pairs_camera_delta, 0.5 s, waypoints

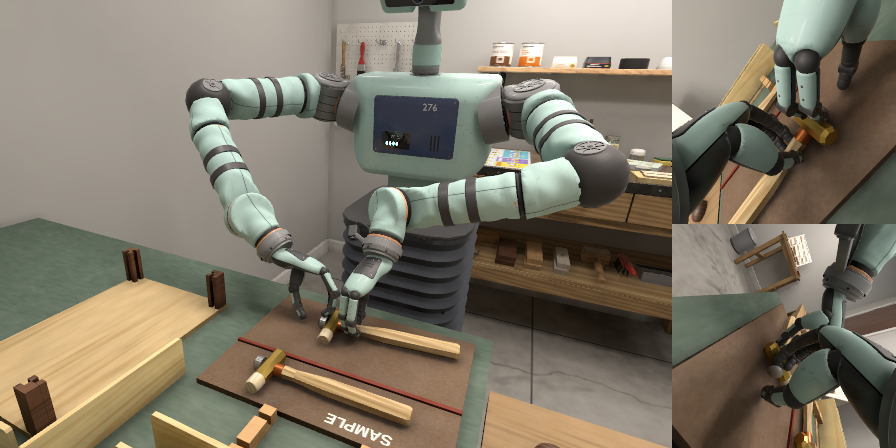R -36 147 665, 12 99 -8, 94 -14 -31, 30, tips 13 18 104, 20 60 105, 5 60 103. L 32 164 639, -4 97 24, 51 -19 84, 10, tips 16 -29 105, 19 -53 105, 5 -50 105. Base. Camera 1260, 3 -94 -35

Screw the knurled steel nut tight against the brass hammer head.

R: position x=-4 y=+15 z=-5 rotation rx=+19.7 ry=+3.1 rz=-5.6 grip=+2 thumb thumb_x=+0 thumb_y=+0 thumb_z=+0 index index_x=+0 index_y=+1 index_z=+0 middle middle_x=+2 middle_y=+2 middle_z=+5 | L: position x=-2 y=+1 z=-4 rotation rx=+0.1 ry=+0.1 rz=+0.1 grip=-10 thumb thumb_x=+0 thumb_y=-23 thumb_z=-10 index index_x=-1 index_y=+12 index_z=-4 middle middle_x=+0 middle_y=+11 middle_z=-5 | base forward=+1 left=+0 turn_left=+0.0
